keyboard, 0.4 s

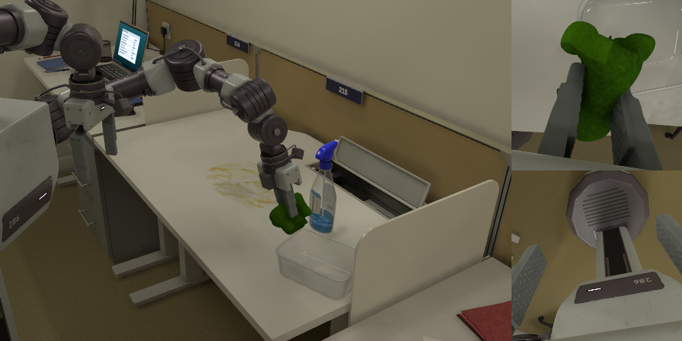R -305 486 961, 0 100 0, -22 0 -98, 104. L 88 707 1118, 25 96 -7, 55 -20 -81, 23. Camera 842, 0 46 89, 100 -1 0

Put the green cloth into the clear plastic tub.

R> s1 L> d58 r1 s47 k1 q1 l4 x9
